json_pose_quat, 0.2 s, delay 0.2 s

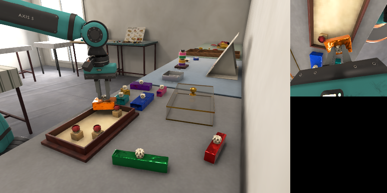R 347 244 882, 2 1 -100, -86 -51 -2, 20. Camera 807 -220 1137, -47 79 -38, 86 51 -1
{"arm": {"position": [0.347, 0.244, 0.882], "rotation": [0.009, -0.870, 0.494, -0.005], "gripper": 0.020}}

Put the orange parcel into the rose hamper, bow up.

{"arm": {"position": [0.346, 0.244, 0.910], "rotation": [0.007, -0.858, 0.513, -0.003], "gripper": 0.000}}
